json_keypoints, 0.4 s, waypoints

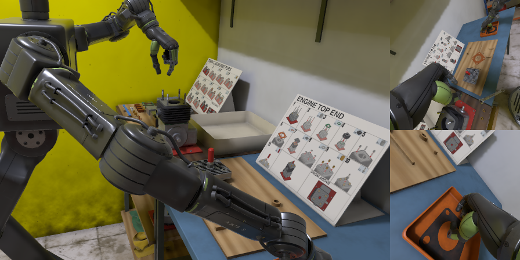R 574 -460 -1, 6 -3 -100, 91 41 4, 17, tips 17 24 105, 17 68 107, 6 43 74, -10 41 65, -22 39 59. L 363 133 354, 0 0 -100, -82 57 0, 10, tips 15 -29 124, 16 -65 125, 7 -44 74, -10 -41 66, -22 -39 60. Base. Camera 183 -934 559, 25 90 -35, 97 -25 4
{"right": {"points": [566.9, -456.8, 119.1, 557.2, -467.8, -1.4, 590.8, -452.8, 0.2], "thumb": [16.7, 24.2, 105.4], "index": [17.1, 68.4, 107.0], "middle": [6.1, 43.5, 74.0], "ring": [-10.2, 40.5, 64.9], "little": [-21.8, 38.8, 59.0]}, "left": {"points": [363.3, 132.4, 473.9, 350.9, 141.2, 353.9, 375.7, 124.0, 353.9], "thumb": [15.2, -29.1, 124.0], "index": [15.6, -64.7, 125.4], "middle": [6.6, -43.8, 74.2], "ring": [-10.0, -40.7, 65.9], "little": [-21.6, -38.7, 59.5]}, "base": [0.0, 0.0, 0.000]}

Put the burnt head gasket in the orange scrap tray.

{"right": {"points": [567.3, -456.2, 117.9, 557.9, -466.9, -2.5, 590.5, -452.3, -1.1], "thumb": [17.0, 24.3, 106.3], "index": [17.0, 68.4, 107.5], "middle": [6.1, 43.6, 74.6], "ring": [-10.2, 40.6, 66.3], "little": [-21.5, 38.7, 59.3]}, "left": {"points": [363.6, 132.3, 473.9, 350.9, 141.0, 354.0, 375.6, 124.2, 353.9], "thumb": [15.4, -29.0, 124.0], "index": [15.4, -64.6, 125.3], "middle": [5.7, -43.0, 74.0], "little": [-21.3, -38.6, 59.6]}, "base": [-0.1, 0.7, 0.000]}
